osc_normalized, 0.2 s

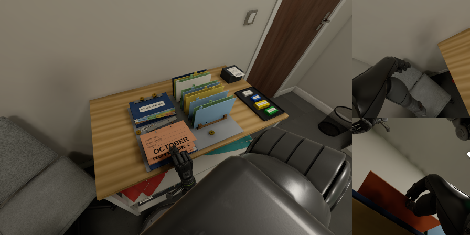R 297 -221 79, 94 -23 25, -22 12 97, 0, tips 16 41 124, 25 54 125, 7 53 125, -10 43 56, -22 42 51. L 524 174 441, 0 0 -100, -100 0 0, 96, tips 15 12 123, 21 -106 124, 4 -106 125, -13 -107 122, -28 -104 102. Base. Head -38 50. Camera 52 -47 662, 50 -40 -77, -62 -79 0

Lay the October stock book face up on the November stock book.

[0.005, 0.000, -0.026, 0.008, 0.013, -0.013, 1.00, 0.000, 0.000, 0.000, 0.000, 0.000, 0.000, 0.000, 0.000, 0.000, 0.000, 0.000, 0.000, 0.000, 0.000, 0.000, 0.000, 0.000, 0.000, 0.000, 0.000, 0.000, -1.00, 0.000, 0.000, 0.000, 0.000, 0.000, 0.000, 0.000, 0.000, 0.000, 0.000, 0.000, 0.000, 0.000, 0.000, 0.000, 0.000, 0.000, 0.000, 0.000, 0.000]
